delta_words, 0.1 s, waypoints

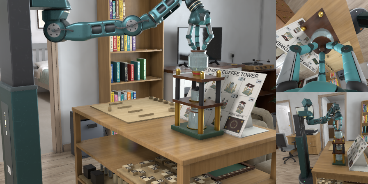R 261 68 1479, 0 100 0, -85 0 52, 27, tips 0 -22 151, 19 11 151, -19 11 151. Base. Camera 1273, 0 18 98, 100 1 0

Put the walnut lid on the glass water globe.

R right 1 up 33 away 9 tipaway 0 close 19t500499501i500500501m499500501 B500500500
